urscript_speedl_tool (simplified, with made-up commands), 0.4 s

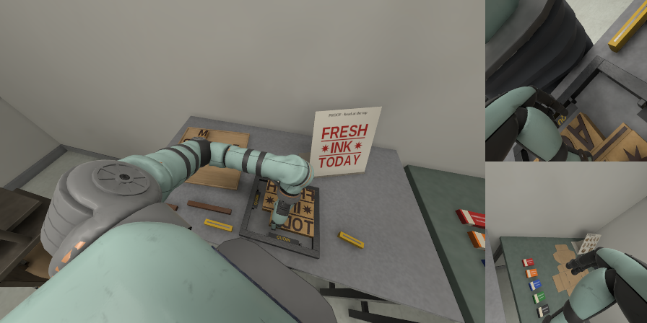R 473 13 63, 0 100 0, 97 0 25, 81, tips 13 -10 103, 18 89 104, 3 90 105. L 101 540 188, 7 97 21, 28 -22 93, 38, tips 13 -5 105, 13 -74 105, 6 -37 62. Base. Head 35 50. Camera 1472, -2 78 62, 100 2 0

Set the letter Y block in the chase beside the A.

right: speedl(in_tool([0.000, 0.000, 0.000, 0.00, 0.00, 0.00]), a=5)
right: rq_move(0)
right: set_thumb([0.000, 0.000, 0.000])
right: set_index([0.000, 0.000, 0.000])
right: set_middle([0.000, 0.000, 0.000])
left: speedl(in_tool([0.043, 0.014, -0.021, 0.01, 0.03, 0.07]), a=5)
left: rq_move(159)
left: set_thumb([0.000, -0.012, 0.000])
left: set_index([0.000, 0.016, 0.000])
left: set_middle([0.000, 0.000, 0.000])
set_base([0.000, 0.000, 0.000])
set_head([0.00, 0.00])
